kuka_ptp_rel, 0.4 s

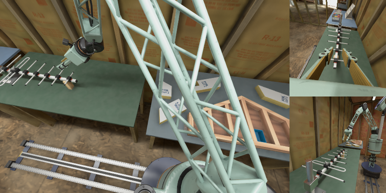R joints -48 44 107 115 38 32, 538 836 264, 0 82 -57, 100 0 1, 42. Torso joints 163. Base. Camera 49 223 799, 54 10 -84, 18 -98 0

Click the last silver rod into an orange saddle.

END
